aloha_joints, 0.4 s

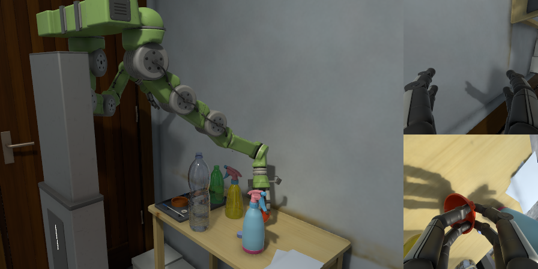R joints 10 42 2 22 9 -94 156, 531 -355 76, -25 -28 -93, -62 -69 37, 0, tips 18 -4 146, 18 10 146, -18 9 146, -18 -7 145. L joints 33 -31 96 61 63 -97 -7, 579 357 510, 81 -13 -58, -56 14 -82, 126, tips 18 74 147, 18 -74 147, -18 -74 147, -18 74 147. Torso joints 845. Base. Camera -505 -1035 681, 69 69 -22, 71 -71 -1
[0.579, -0.546, 1.676, 1.062, 1.103, -1.690, -0.120, 1.00, 0.018, 0.074, 0.147, 0.018, -0.074, 0.147, -0.018, -0.074, 0.147, -0.018, 0.074, 0.147, 0.170, 0.725, 0.037, 0.389, 0.163, -1.636, 2.719, 0.00, 0.018, -0.004, 0.146, 0.018, 0.010, 0.146, -0.018, 0.009, 0.146, -0.018, -0.007, 0.145, 0.845, 0.000, 0.000, 0.000]

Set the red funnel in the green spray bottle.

[0.578, -0.540, 1.666, 1.069, 1.103, -1.694, -0.115, 1.00, 0.018, 0.074, 0.147, 0.018, -0.074, 0.147, -0.018, -0.074, 0.147, -0.018, 0.074, 0.147, 0.234, 0.361, 0.496, 0.674, 0.489, -2.004, 2.628, 0.00, 0.018, 0.006, 0.141, 0.018, -0.006, 0.139, -0.018, -0.006, 0.139, -0.018, 0.007, 0.138, 0.844, 0.000, 0.000, 0.000]
